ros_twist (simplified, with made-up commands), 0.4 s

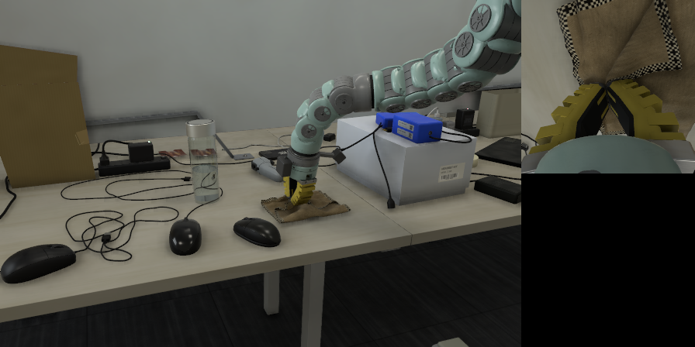R 575 183 21, 24 -1 -97, -97 6 -24, 0. Camera -242 732 437, 82 -46 -35, -49 -87 0

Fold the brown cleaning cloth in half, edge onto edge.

twist: {linear: {x: 0.006, y: 0.002, z: 0.000}, angular: {x: 0.00, y: 0.00, z: 0.00}}
gripper: {position: 0.019}
